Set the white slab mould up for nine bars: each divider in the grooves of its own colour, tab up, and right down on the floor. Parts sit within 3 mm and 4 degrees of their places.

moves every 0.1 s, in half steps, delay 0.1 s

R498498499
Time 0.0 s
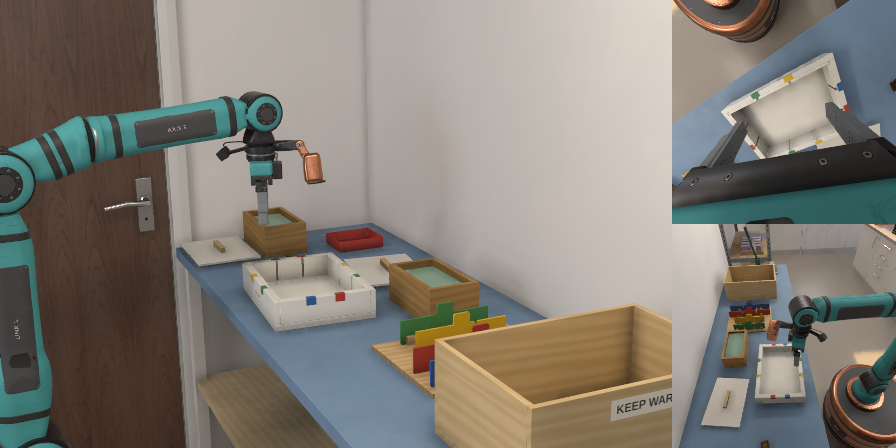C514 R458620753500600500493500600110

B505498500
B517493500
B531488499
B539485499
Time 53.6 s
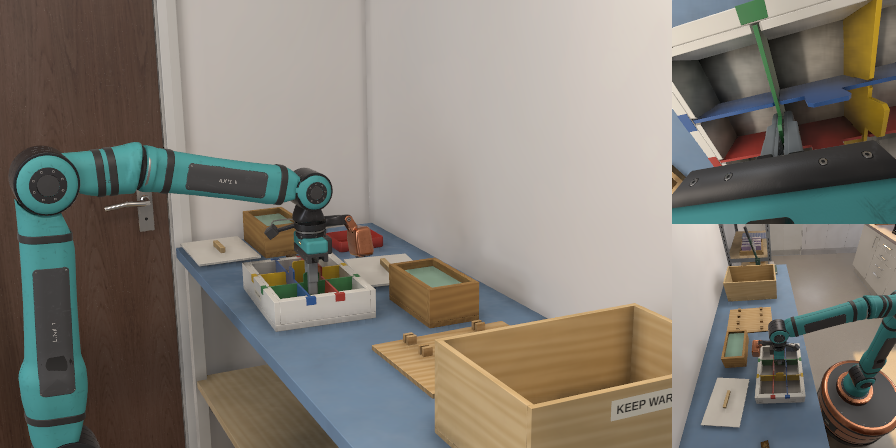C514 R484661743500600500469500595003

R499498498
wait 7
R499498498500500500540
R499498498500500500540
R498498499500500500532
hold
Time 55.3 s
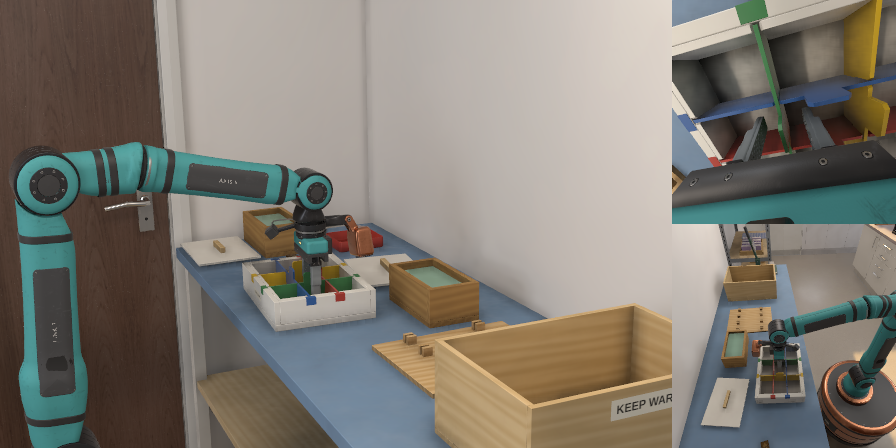C514 R484660743499600500469500595050

R495412496
R493388496
R482376491
R469376485
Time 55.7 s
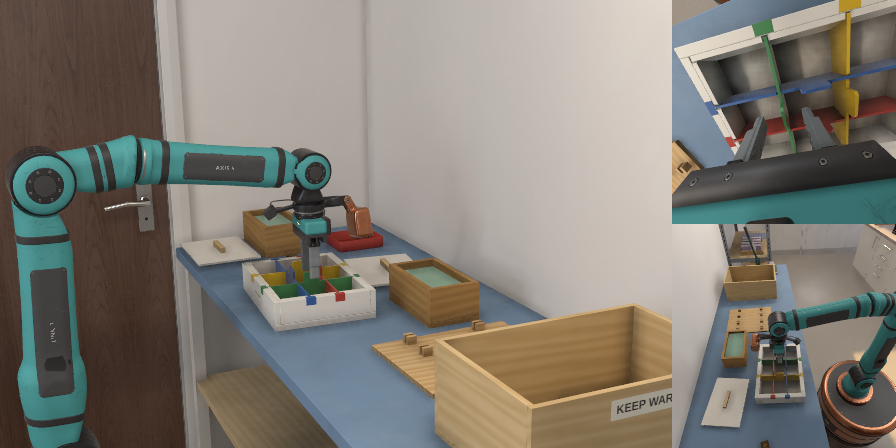C514 R483645742500600500469500595050

R454386478
R447402476
R449426477
R456450481
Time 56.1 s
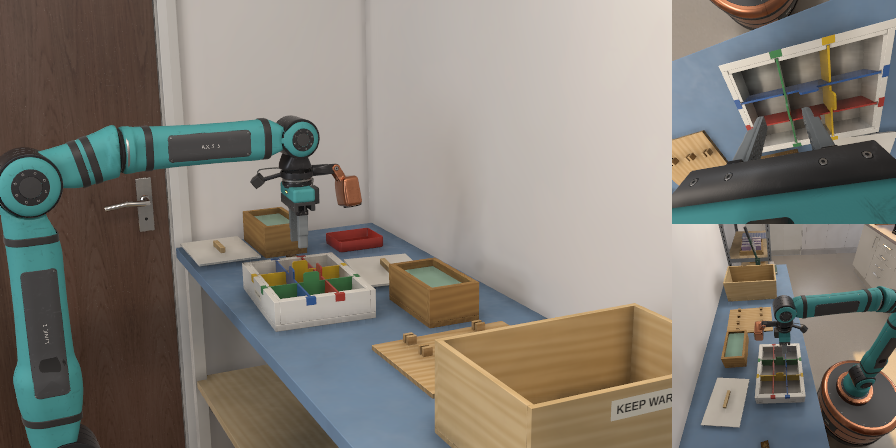C514 R476629739500600500469500595050

R470472487
hold
hold
hold
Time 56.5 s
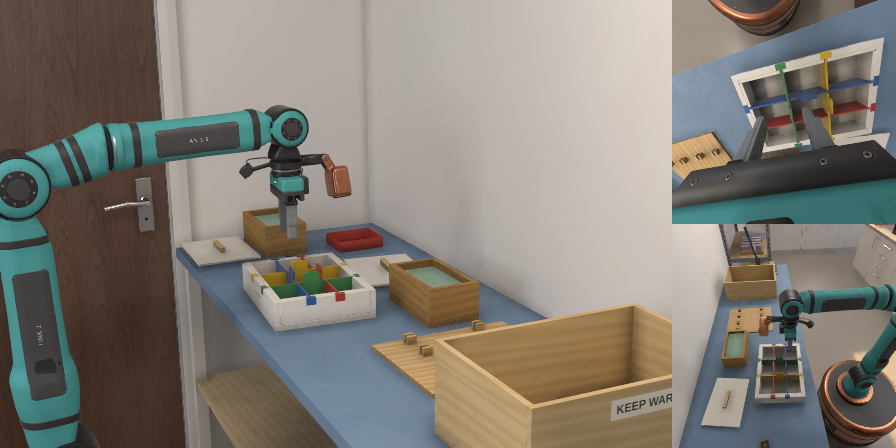C514 R472626737500600500469500595050

hold
hold
hold
hold
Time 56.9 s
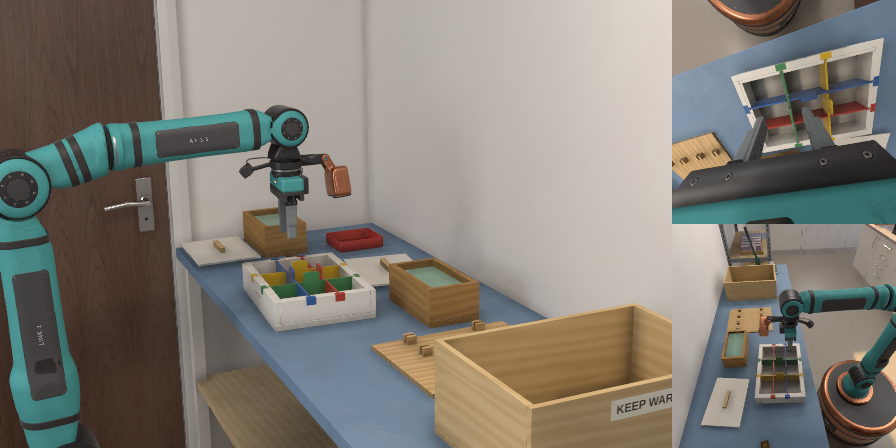C514 R472626737499600500469500595050

hold
hold
hold
hold
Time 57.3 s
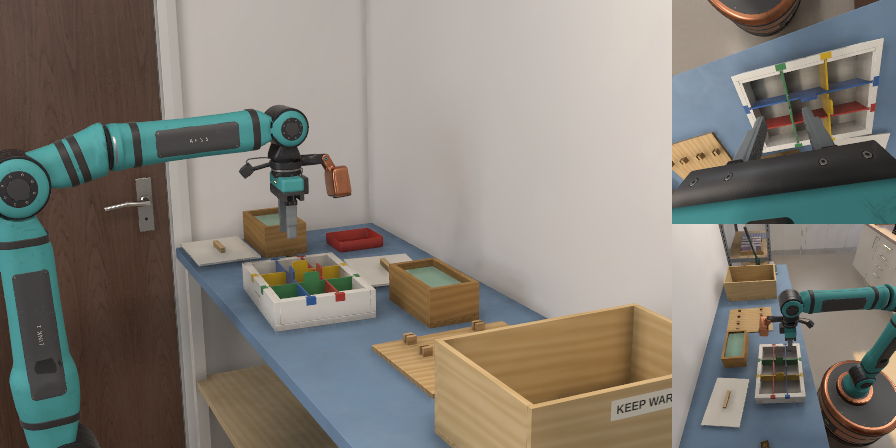C514 R472626737499600500469500595050

done
